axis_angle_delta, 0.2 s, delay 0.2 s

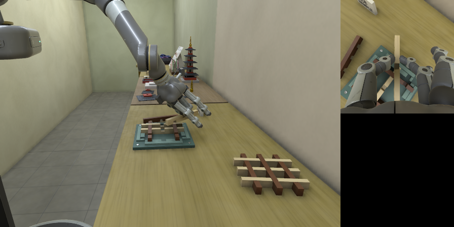R 651 -1 90, 57 14 -81, 31 -95 6, 7, tips 0 -17 175, 30 95 176, 0 14 178, -30 96 176. Camera 275 -768 378, 36 88 -32, 93 -38 0

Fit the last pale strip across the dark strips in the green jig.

position: -4.0 -1.8 0.0; rotation: -0.01 0.01 -1.00 16.2; gripper: 0.0; thumb: 0.0 2.1 -0.9; index: 0.0 0.0 0.0; middle: 0.0 -3.3 -1.8; ring: 0.0 -0.2 0.1
